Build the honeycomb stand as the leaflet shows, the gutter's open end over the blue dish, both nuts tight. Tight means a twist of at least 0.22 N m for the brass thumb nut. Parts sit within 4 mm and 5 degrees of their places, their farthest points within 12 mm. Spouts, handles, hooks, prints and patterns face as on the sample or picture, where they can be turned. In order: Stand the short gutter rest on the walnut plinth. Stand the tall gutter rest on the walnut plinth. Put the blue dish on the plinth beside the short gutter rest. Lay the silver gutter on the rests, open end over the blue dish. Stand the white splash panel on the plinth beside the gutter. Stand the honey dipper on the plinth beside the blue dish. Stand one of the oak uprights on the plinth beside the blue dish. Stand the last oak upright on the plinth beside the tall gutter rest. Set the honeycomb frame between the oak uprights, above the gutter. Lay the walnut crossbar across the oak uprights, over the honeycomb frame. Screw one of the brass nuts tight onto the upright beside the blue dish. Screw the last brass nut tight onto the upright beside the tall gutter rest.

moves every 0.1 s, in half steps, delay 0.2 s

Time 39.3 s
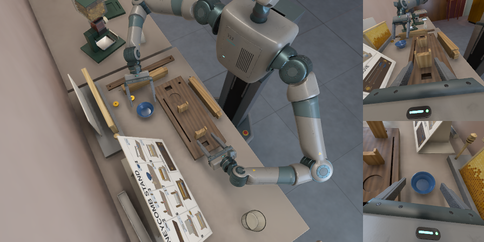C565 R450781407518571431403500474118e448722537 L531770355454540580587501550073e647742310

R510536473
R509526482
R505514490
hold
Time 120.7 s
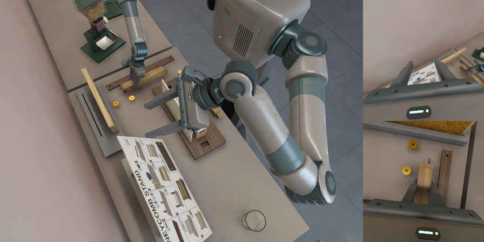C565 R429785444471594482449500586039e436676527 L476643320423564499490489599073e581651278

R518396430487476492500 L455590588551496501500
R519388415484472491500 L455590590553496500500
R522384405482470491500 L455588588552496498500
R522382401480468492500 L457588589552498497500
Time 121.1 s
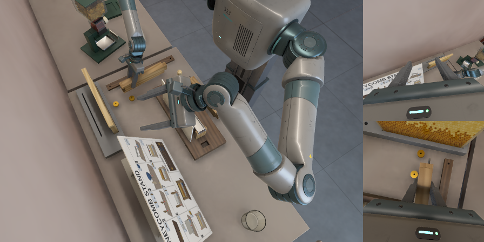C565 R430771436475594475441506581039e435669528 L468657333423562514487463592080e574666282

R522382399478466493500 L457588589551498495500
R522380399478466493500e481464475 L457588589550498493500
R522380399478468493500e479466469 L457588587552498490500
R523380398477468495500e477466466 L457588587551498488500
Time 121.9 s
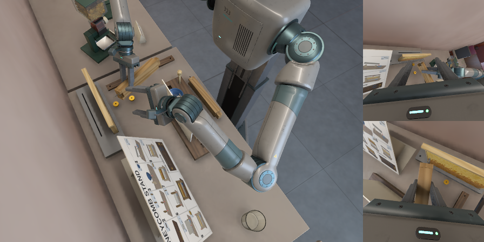C565 R436734405495586449418526551039e429658521 L453686362427551546480421557080e565698298

R523378403474470499500e477472453 L484536538521500495500
R523386409476472498500 L493520522511500496500
R520398419478476499500 L499508509506500498500
R518422436483482500500
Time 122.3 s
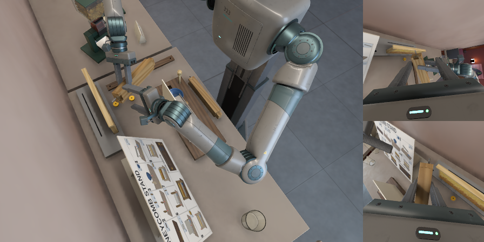C565 R439716389506578438411533533039e426654514 L448695370430547554475413543080e563706304

R513444457487488500500
R509466478
hold
hold
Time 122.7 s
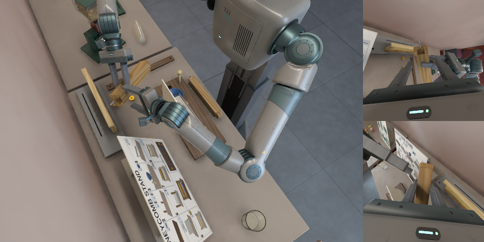C565 R441704379512572431409535520039e424653510 L448695371430546555475413542080e563706304

R504496499
hold
hold
hold
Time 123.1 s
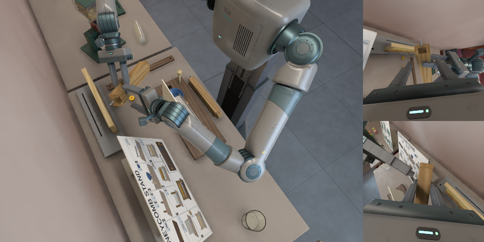C565 R441702378513571431409536519039e424653510 L448695371430546555475413542080e563706304

hold
L504496501
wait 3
L499502503
L491508510
L476518521
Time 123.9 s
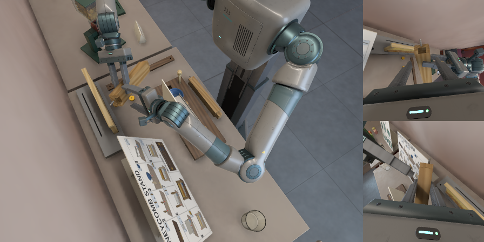C565 R441703378513571431409535519039e424653510 L448695371430546555475413542080e562706304

L465524532
L458526536
L460526536
L468520528
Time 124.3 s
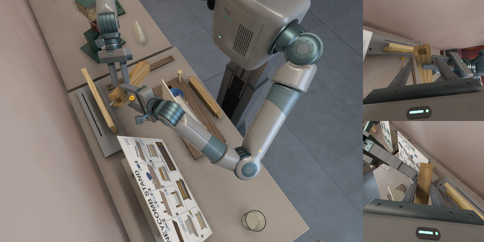C565 R441703378513571431409535520039e424653510 L443699375431546555475413542080e558708308

L479514520
L491506510
hold
hold
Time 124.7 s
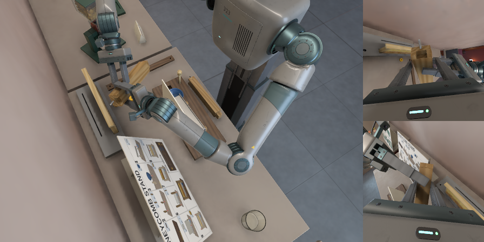C565 R441703378513571431409535519039e424653509 L438702379430546555475413542080e554709312

L503498501500500500460
L503498501500500500460
L504498501500500500460
L504498499500500500490
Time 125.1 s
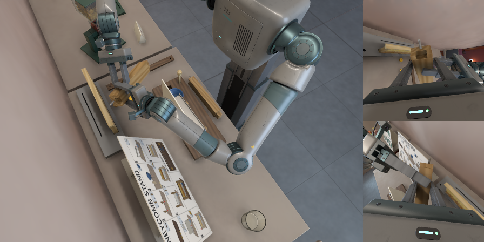C565 R441703378513571431409535519039e424653509 L437702379430546555475413542054e554710312

L504498499500500500490
L504498499500500500490
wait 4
R504498501500500500515
hold
hold
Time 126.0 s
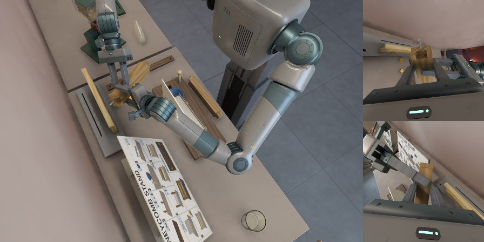C565 R441703378513571431409536520044e424653509 L437702379430547554474413542054e554710312

hold
R502492506
R501482515
R497462533
R494442555
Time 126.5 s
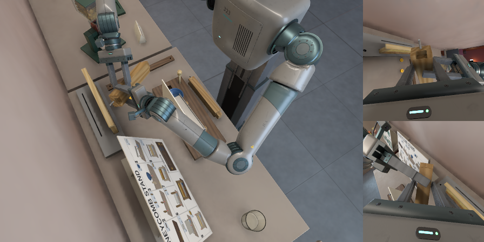C565 R441702379513571431409536520054e424652510 L437702379431547555475413542054e554709312

R495432563498500501500
R497440558
R499456539
R501476521
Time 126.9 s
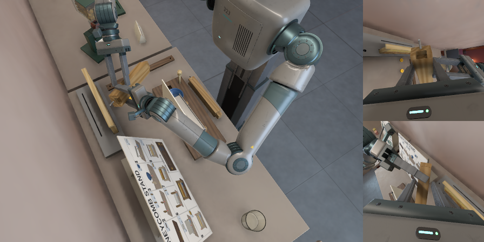C565 R439694387512571431409535520054e428649520 L437702379431547555475413542054e554709312

hold
hold
hold
hold
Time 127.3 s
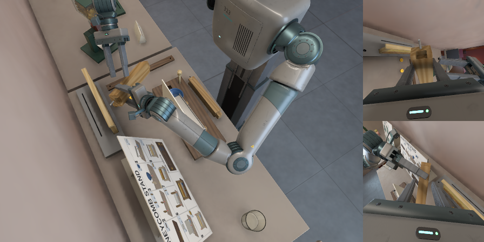C565 R439690390513571430409535520054e429648522 L437702379431547555475413542054e554709312

R504498501
hold
R499498503
R493498511
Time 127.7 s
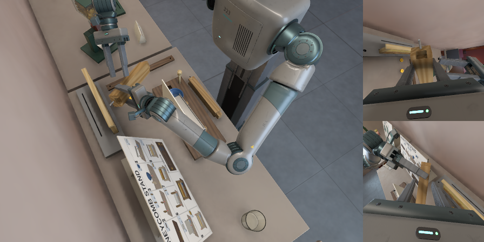C565 R439690390513571430409536520054e429648522 L437702379431547554475413542054e554709312

R478498529
R462498549
R447498567 L508492506501502502500
R440498576 L510486511498504505500
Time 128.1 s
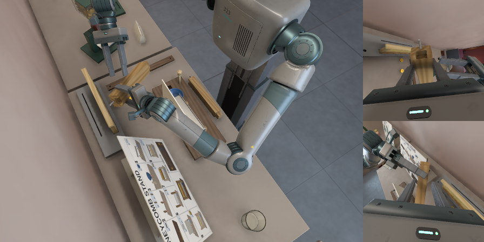C565 R436690393513571430409536520054e431648526 L437702379431547555475413542054e554709312

R444498571 L518472521493510509500e494484489
R457496553 L527454533488516513500
R474496535 L538434546483522517500
R489498517 L546420558479528520500
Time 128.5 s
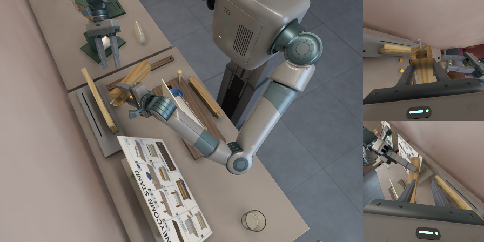C565 R427690404513570430409536519054e436648535 L439700381431546555479414546054e553708311

L552418569474530524500
L557424577473532526500
L562440586474534528500
L567458593475534530500
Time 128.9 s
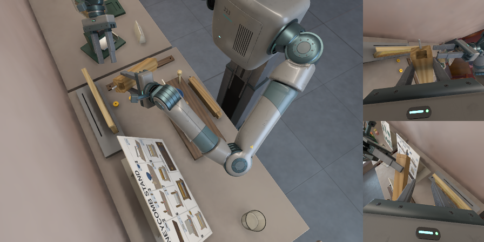C565 R424690407513571430409536519054e437647537 L445689390434546559496419558054e549701308

L571474598475534530500
L574486601475534530500e475492513
L575494603476534530500e474494518
L575500603476534530500
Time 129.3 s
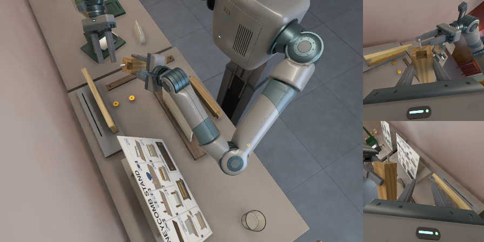C565 R424690407513571430409536520054e437647537 L455682405438545564520430569054e545698310

L571512598477534531500
L566528589477534531500
L558552575477534531500
L550574563477532531500e519536512
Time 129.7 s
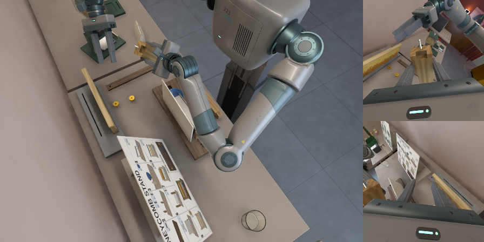C565 R424690407513571430409536520054e437647537 L465683419442544568541444572054e541698312

L542592553478532533500e532540506
L538604546480532533500e539540503
L537610544480532535500e540538501
L536612542480532535500e537534502
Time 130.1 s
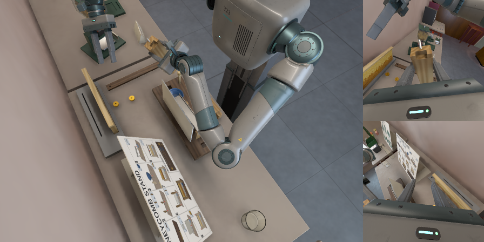C565 R424690407513571430409536520054e437647537 L473693431446543572562463569054e543704315

L536606542480532535500e530528502
L534598537481528530500e522520503
L528580530486524526500
L523558522490516519500
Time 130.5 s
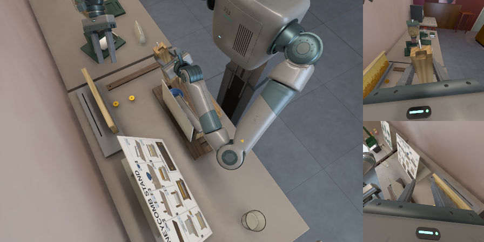C565 R424690407513571430409536520054e437648537 L478713438451541577581487558054e551712316

L515536514494512513500
L511516507496506506500
hold
hold
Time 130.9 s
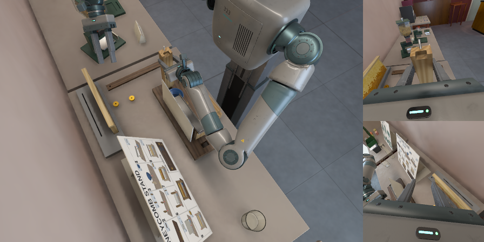C565 R424690407513571430409536520054e437647537 L481723442454541579586499550054e553713316

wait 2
L504498501
L502502499
L502506499
L500510500
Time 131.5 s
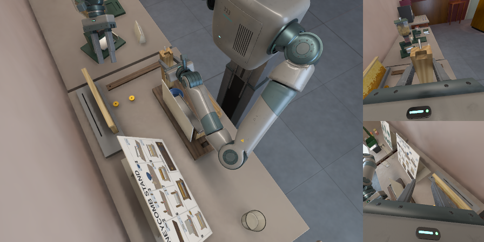C565 R424690407513571430409536520054e437647537 L482723442455541579587500550054e553713316

L502512499
L503514501
L504514501
L504514501
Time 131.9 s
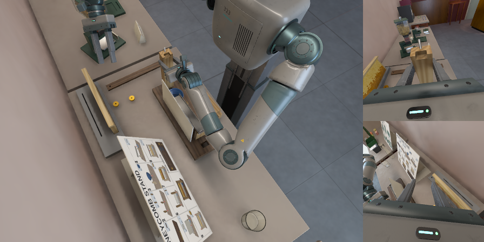C565 R424690407513571430409536520054e437647537 L481725442455541579587499550054e553714317

L504512499
L504512499
L504518499
L503520501
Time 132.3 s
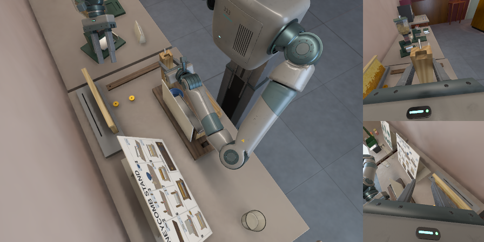C565 R424690407513571430409536520054e437647537 L481727442455541579587500550054e554715317

L502498499500500500500
hold
hold
hold
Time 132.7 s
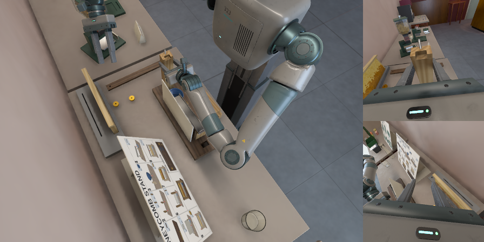C565 R424690407513571430409536520054e437647537 L481728442455541579587500550054e555715317

hold
hold
hold
L504494501
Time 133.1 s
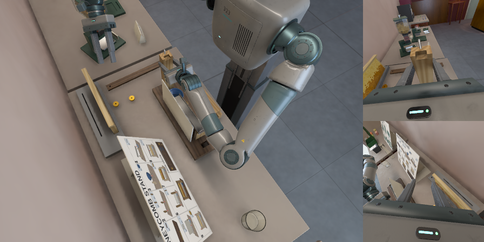C565 R424690407513571430409536520054e437648537 L481728442455541579587499550054e555715317

L504498501
L504504501
L504508501
L504514501
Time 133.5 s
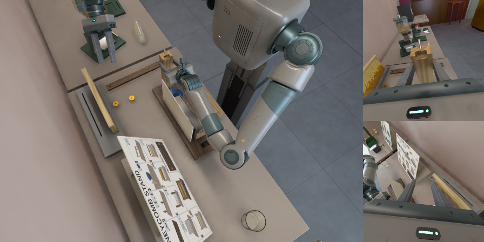C565 R424690407513571430409536520054e437647537 L481728442455541579587500550054e555715317

L504518499
L502524499
L500526500
L500528500
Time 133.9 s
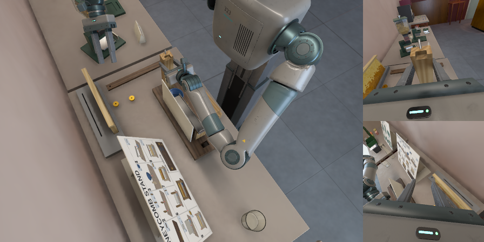C565 R425690407513571430409535520054e437647537 L482729442455540579587500549054e555716317

L500526500
L503528501
L503526501
L503528501
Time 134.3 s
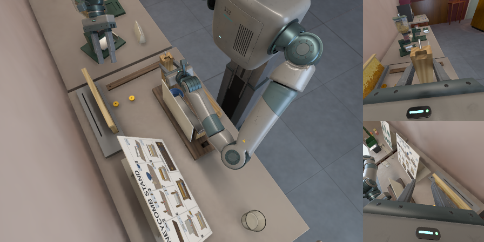C565 R424690407513571430409536520054e437648537 L481732442455541579587500549054e556716317

L502528499
L502532499
L502536499
L502540499
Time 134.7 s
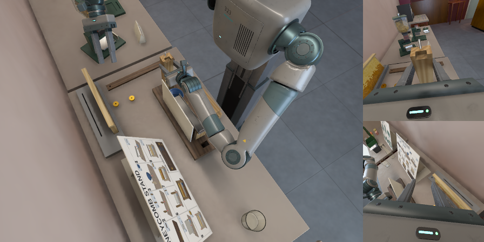C565 R425690407512571430409535520054e437647537 L481732442455541579587500549054e556717318

L502542499
L502546499e510510503
L502548499e510510503
L502552499e510510503
R500500500 L500498500500500500500e500498500
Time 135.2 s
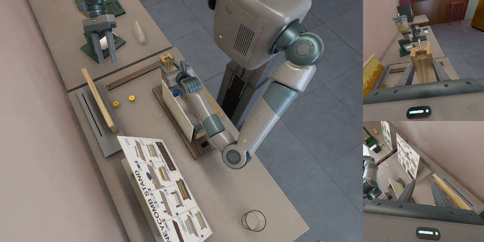C565 R425690407512571430409535520054e437648536 L481732442455540580587500549054e556717317

L500500500497500499500
hold
hold
hold
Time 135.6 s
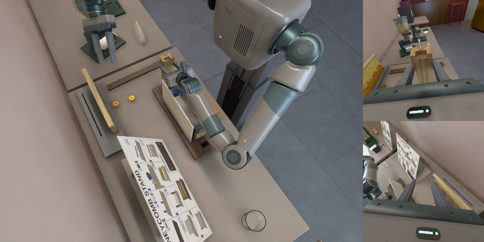C565 R424691407513571430409536520054e437648536 L481732442455540580587500549054e556717317

hold
L509500497498498501500
L510500499
L510500499496498501500
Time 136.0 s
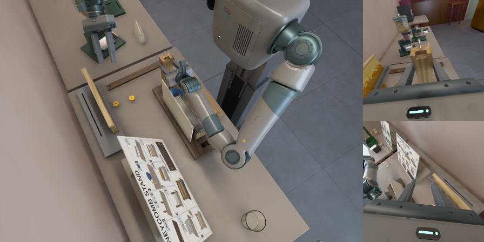C565 R424690407513571430409536520054e437647537 L481732442455540580587500549054e557717317

hold
L506500498497500499500
hold
hold
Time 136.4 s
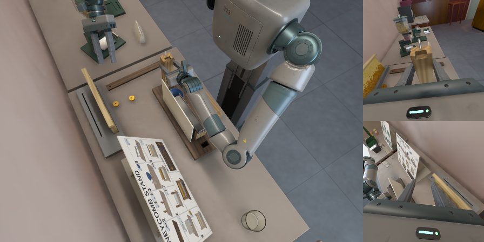C565 R424690407513571430409536520054e437647537 L482732443454539579587501550054e558718318

hold
L504500499497500499513
hold
hold
hold
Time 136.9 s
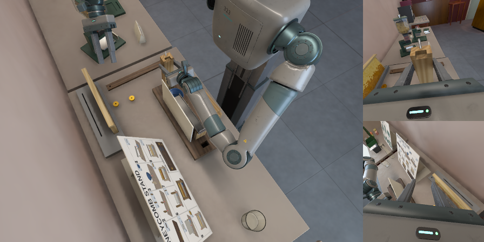C565 R424690407513571430409536520054e437647537 L482732442454540579587501550067e558718318

L506494494
L513486483
L523472464
L536454445
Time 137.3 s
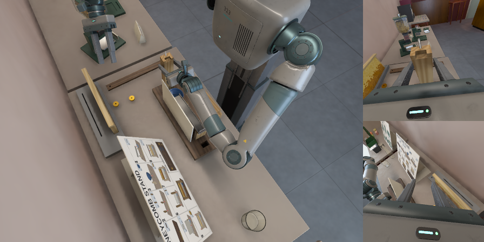C565 R424690407513571430409536520054e437647537 L482732441454541579587501550067e558717317

L541446437e528448435
L538450444
L526464461
L516480479
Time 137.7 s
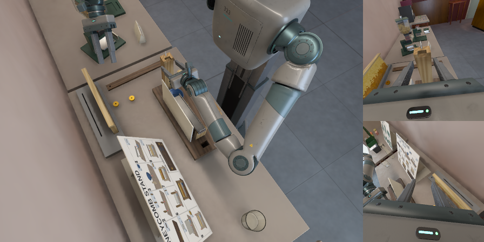C565 R424690407513571430409536520054e437648537 L487725432454541579586501550067e563711308

hold
hold
hold
hold
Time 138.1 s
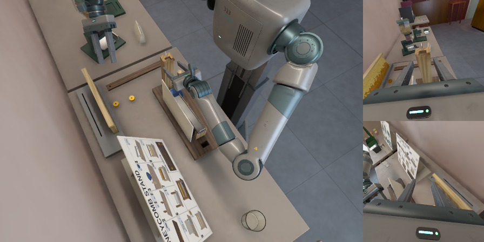C565 R424690407513571430409536520054e437648537 L489722430454541579587501550067e564709305

hold
B494499506
B483496517
B470493529
B459490539
